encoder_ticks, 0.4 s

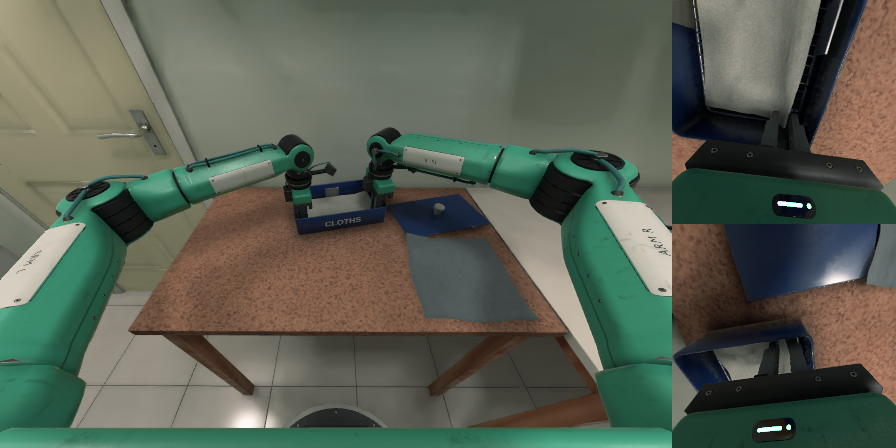R joints 95 24 -100 75 -84 84 -53, 699 -126 41, 0 0 -100, -98 -22 0, 15. L joints 86 25 -85 85 86 -92 -18, 652 97 41, 0 -1 -100, -97 -22 0, 15. Torso joints 499. Base. Head 0 43. Camera 139 0 495, 73 0 -68, 0 -100 0
3130,2321,914,2900,1092,3002,1450,15,3025,2338,1082,3011,3025,996,1840,15,499,0,0,2048,2048,2537

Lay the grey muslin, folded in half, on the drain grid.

3184,2337,939,2913,1125,3060,1454,19,3081,2329,1109,3013,3070,940,1855,19,504,0,0,2048,2048,2537
